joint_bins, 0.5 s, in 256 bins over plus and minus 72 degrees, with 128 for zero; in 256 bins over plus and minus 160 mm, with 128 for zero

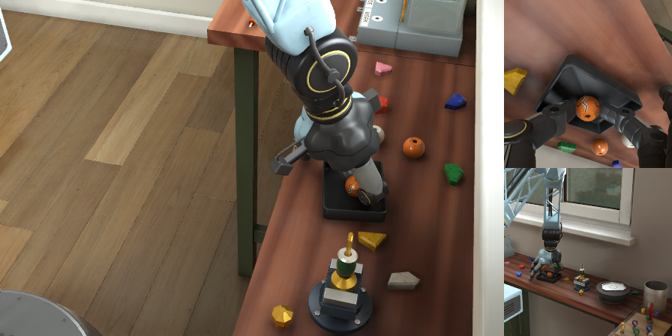R joints 6 44 23 116 -29 5 -93, 697 204 30, 26 27 -93, -65 76 4, 27, tips 0 -27 175, 30 97 175, 0 23 178, -30 95 176. Torso joints 527. Camera 695 -502 688, -16 72 -68, 98 22 0

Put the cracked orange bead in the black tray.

128 128 128 128 128 128 128 49 128 120 130 128 128 128 128 140 132 128 128 128 128
